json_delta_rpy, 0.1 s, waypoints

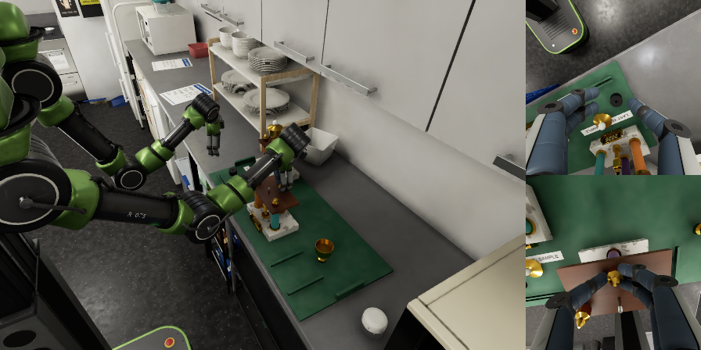R 676 2 1158, 0 -1 -100, -9 -100 1, 13, tips 0 -16 144, 12 14 145, -12 14 146. L 567 342 1142, 0 0 -100, 55 84 0, 39, tips 0 28 145, 12 -28 147, -12 -28 146. Base. Camera 241 -701 1856, 36 70 -62, 89 -46 -1

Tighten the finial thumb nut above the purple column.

{"right": {"position": {"x": -0.2, "y": -0.1, "z": 2.0}, "rotation": {"roll": 0.3, "pitch": -0.2, "yaw": -8.8}, "grip": 0.01, "thumb": {"thumb_x": 0.0, "thumb_y": 23.9, "thumb_z": -12.0}, "index": {"index_x": 0.0, "index_y": -17.0, "index_z": -6.7}, "middle": {"middle_x": 0.0, "middle_y": -21.0, "middle_z": -10.0}}, "left": {"position": {"x": -0.5, "y": 0.0, "z": 0.3}, "rotation": {"roll": 0.1, "pitch": -0.1, "yaw": -0.9}, "grip": 0.30, "thumb": {"thumb_x": 0.0, "thumb_y": 0.1, "thumb_z": 0.0}, "index": {"index_x": 0.0, "index_y": -0.1, "index_z": -0.1}, "middle": {"middle_x": 0.0, "middle_y": 0.1, "middle_z": -0.2}}, "base": {"forward": -0.1, "left": 0.0, "turn_left": 0.0}}
